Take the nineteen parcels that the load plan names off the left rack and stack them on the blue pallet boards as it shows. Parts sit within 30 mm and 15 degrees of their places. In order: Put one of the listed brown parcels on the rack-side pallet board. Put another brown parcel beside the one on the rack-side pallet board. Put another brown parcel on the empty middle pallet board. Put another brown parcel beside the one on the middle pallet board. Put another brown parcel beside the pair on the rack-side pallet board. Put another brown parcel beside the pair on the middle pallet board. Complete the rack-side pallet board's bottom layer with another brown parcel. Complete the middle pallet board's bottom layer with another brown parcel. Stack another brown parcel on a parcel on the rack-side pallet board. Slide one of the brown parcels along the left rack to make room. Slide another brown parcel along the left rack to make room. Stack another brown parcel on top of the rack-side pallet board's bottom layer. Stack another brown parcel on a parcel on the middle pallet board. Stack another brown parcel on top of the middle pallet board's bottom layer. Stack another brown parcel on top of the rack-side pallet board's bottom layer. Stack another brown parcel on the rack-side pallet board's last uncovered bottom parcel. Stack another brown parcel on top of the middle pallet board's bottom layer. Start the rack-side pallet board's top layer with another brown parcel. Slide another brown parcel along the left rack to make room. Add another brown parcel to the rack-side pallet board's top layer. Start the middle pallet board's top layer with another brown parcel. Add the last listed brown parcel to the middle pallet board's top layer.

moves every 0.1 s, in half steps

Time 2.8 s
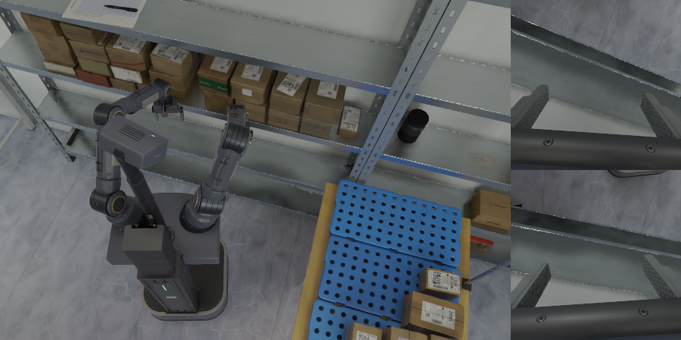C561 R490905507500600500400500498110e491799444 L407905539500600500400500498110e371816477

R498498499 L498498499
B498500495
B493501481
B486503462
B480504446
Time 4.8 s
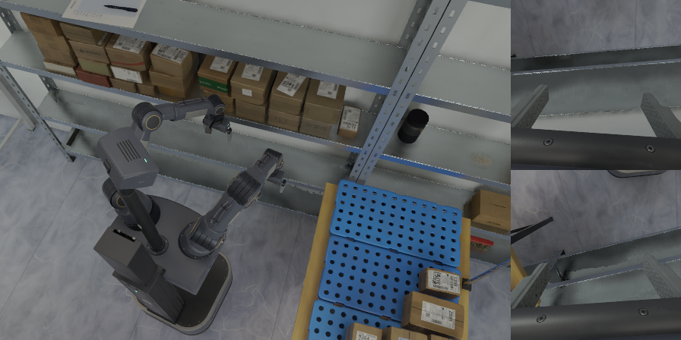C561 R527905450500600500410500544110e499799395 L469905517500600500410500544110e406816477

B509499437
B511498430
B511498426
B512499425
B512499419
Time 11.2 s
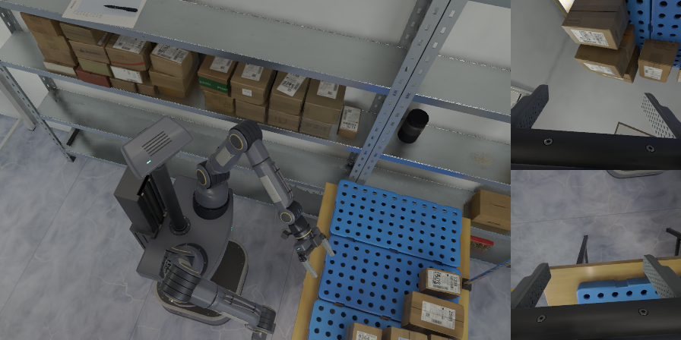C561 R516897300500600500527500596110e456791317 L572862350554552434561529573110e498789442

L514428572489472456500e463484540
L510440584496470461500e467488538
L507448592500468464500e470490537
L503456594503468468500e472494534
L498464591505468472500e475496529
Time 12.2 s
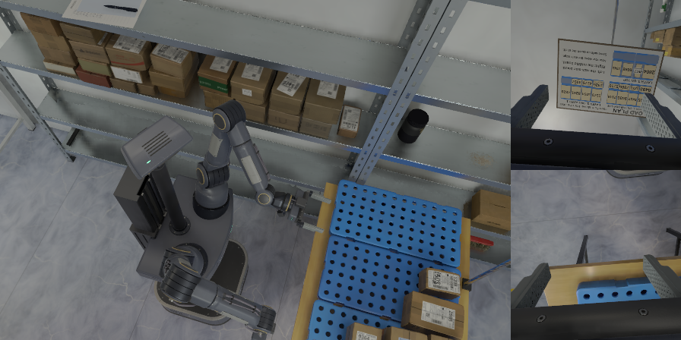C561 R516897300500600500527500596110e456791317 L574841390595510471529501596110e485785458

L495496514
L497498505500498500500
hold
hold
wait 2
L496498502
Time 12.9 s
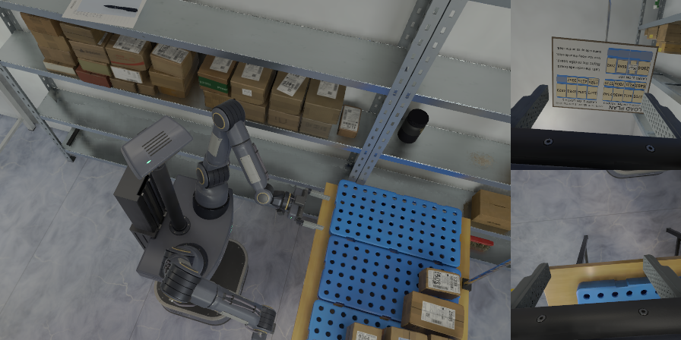C561 R516897300500600500527500596110e456791317 L574840392596509473527500596110e484785458

hold
hold
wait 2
R504498508502504497500
R516494519506510492500
R534490535511520484500
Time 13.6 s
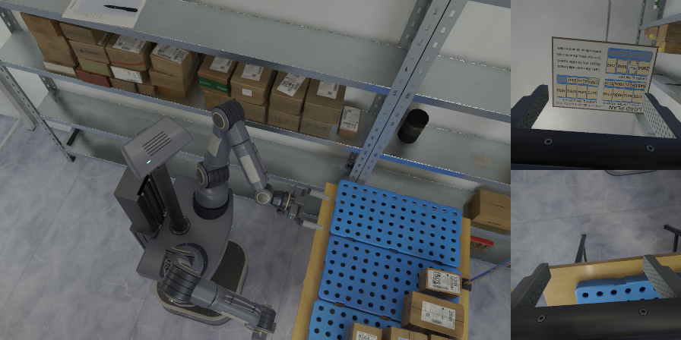C561 R518896302502600502530497595110e456791317 L573840392596509473527500596110e484785458

R552484555517530475500
R568476571523542470500
R582462583531552465500
R590448588540562462500
R594432593550570462500
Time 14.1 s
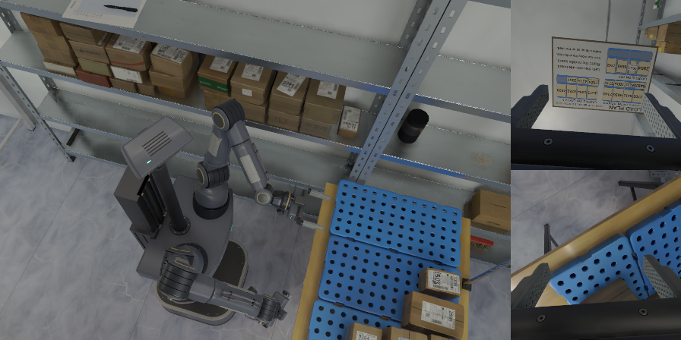C561 R536889320533593518560465572110e453790319 L573840392596509473527500596110e484785458

R593418590561578464500e479496498
R586406583569582467500e478496497
R580398571576586470500e476496500
R566396560582586476500e478496504
R552400545587586482500e478498504
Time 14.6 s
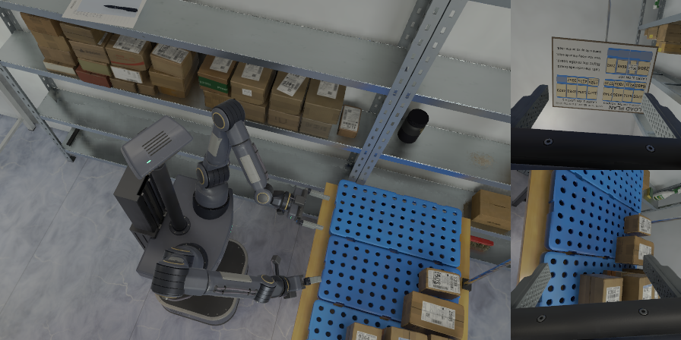C561 R556869338569567527570429497110e448789319 L573840392596509473527500596110e484785458

R536410532588582488500e477496501
R521426519586578491500
R508440510581572495500
R497456505576564499500
R488468499568556500500
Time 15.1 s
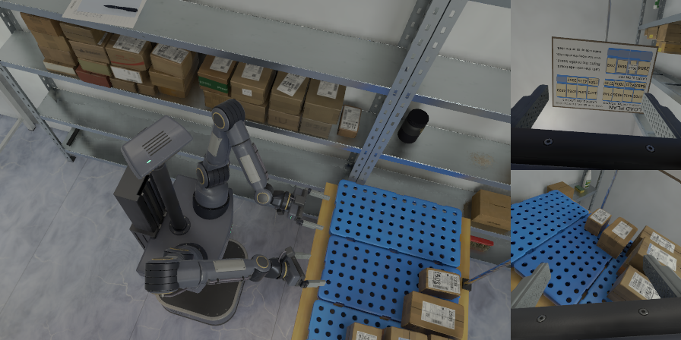C561 R563850344589545512531462413110e443787321 L573840392596509473527500596110e484785458

R482482498559550502500e486502495
R481490499549542502500
R482496498537532503500
R487498501525520503500
R492500502514512500500
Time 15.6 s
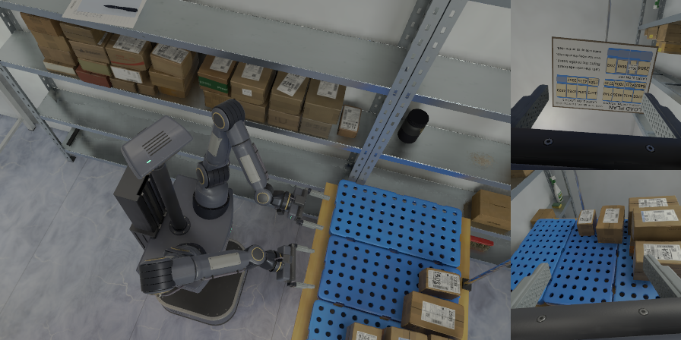C561 R559847343589545497493507400110e440787321 L573840392596509473527500596110e484785458

hold
R497498501
hold
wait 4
R496498502
hold
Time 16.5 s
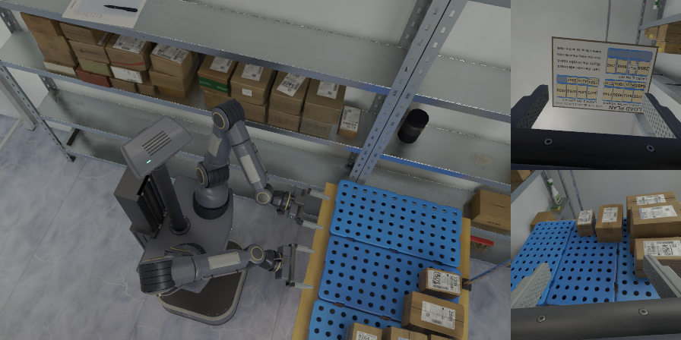C561 R559847343590544496491509401110e439787321 L573840392596509473527500596110e484785458

hold
hold
R502484518500494493460 L486492517499496504460
R504468539499486484460 L475486536499492512460
R506450565498474474460 L459478559498488518460
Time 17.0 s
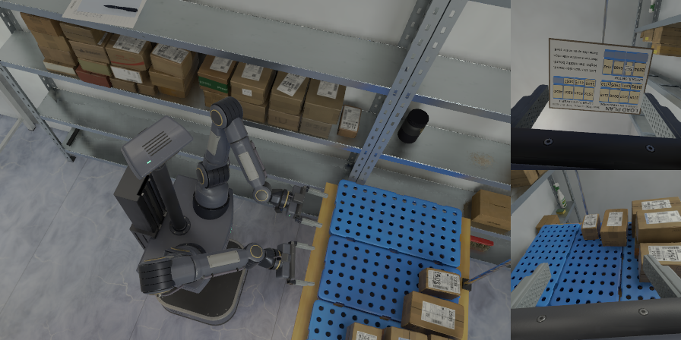C561 R559844346592540500496509401108e439787321 L571839395596512476524501597103e481785463

R508440581497468469460e506504487 L449474574499484523460
R508436588497464466460e516508480 L443474580498484528460
R509434586498464464460e525512474 L443474580498484528460
R507446575499470470460 L451480564497486522460
R503458556499478477460 L464484548499488516460
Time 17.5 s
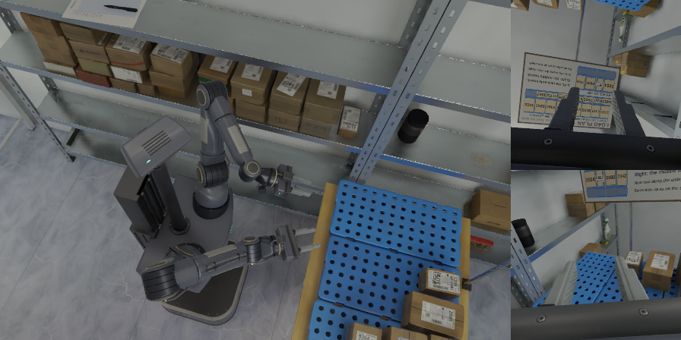C561 R562829367595514527526504404037e443789317 L558833414594532488511507599031e468792487

R500476529499488487463 L481492524500494510469
hold
L497498501
hold
hold
hold
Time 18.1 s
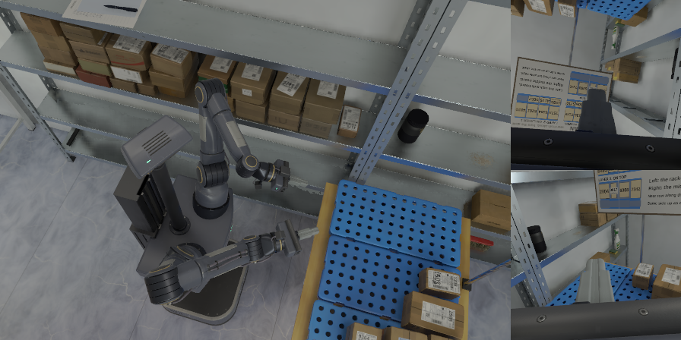C561 R562826370595509532531502405000e445790315 L556832417593537490508507599000e466794491

B500498504
B499493515
B497486531
R497498498 B496478547
B496472559
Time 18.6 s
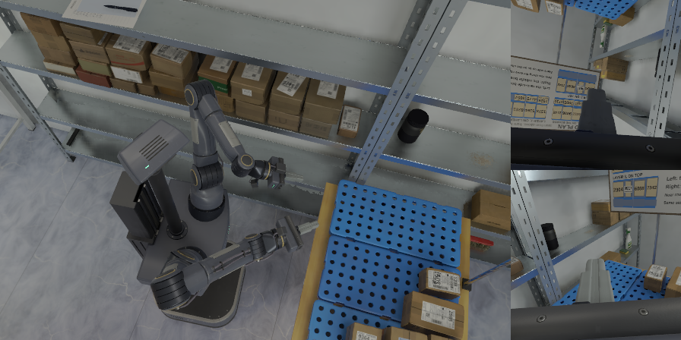C561 R562826377591509541541502409000e449790311 L551832423593537499498508600000e457794488

B495468567
B495466573
B495466573
B496468568
B496474557
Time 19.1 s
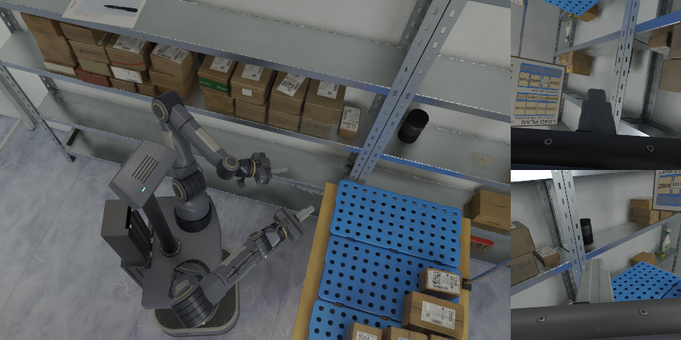C561 R559826392578509562562502421000e466790301 L537832433590537522473507596000e430794474

B497479547
B498486531
B499494514
B500500508
B502502515
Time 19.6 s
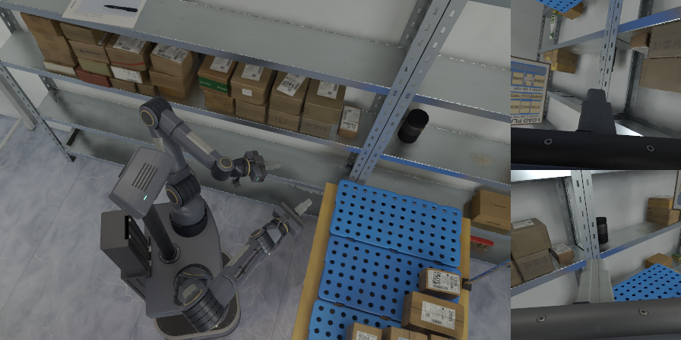C561 R557826397573509568568502427000e473790299 L532832437588537529466507594000e420794467

B503502528
B505503540
B506504550
B507505559
B508505568
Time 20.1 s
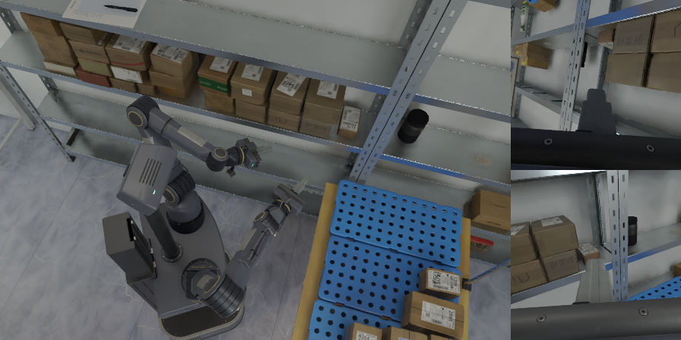C561 R554826422560509580580502440000e486790308 L522832456582537544450507586000e409794467

B509506575
B509507580
B509507581
B509507581
B509507583
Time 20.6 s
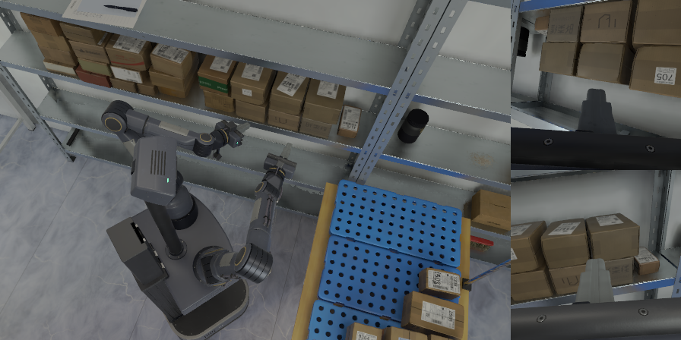C561 R541826456538509592593502462000e507790331 L502832481568537564430508571000e388794461

B509506579
B509506574
B508505567
B507505559
B505504548
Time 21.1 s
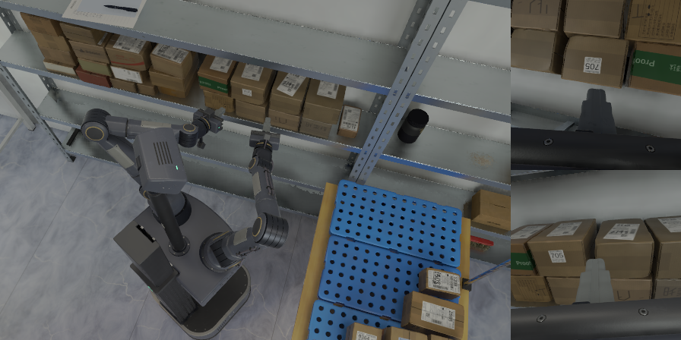C561 R519826487511509599599502488000e519790355 L475832501548537580413508549000e371794451

B504503539
B503502528
B502501515
hold
hold
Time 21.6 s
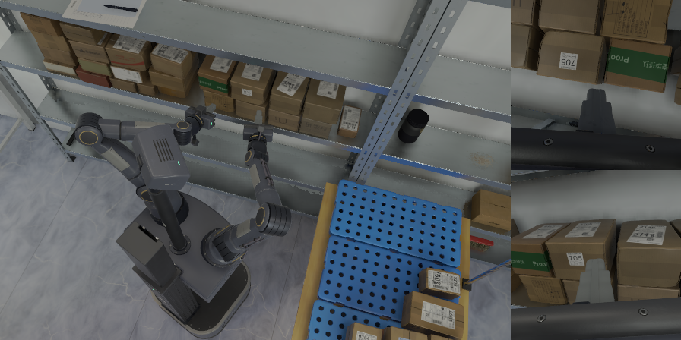C561 R512826494505509600600502495000e522790364 L467832504542537583410508543000e366794447

hold
hold
hold
R509504497497502501500 L511494505496494488540
R521510495494502501500 L525490513492488473540
R536518493492504502500 L542486519488482458540
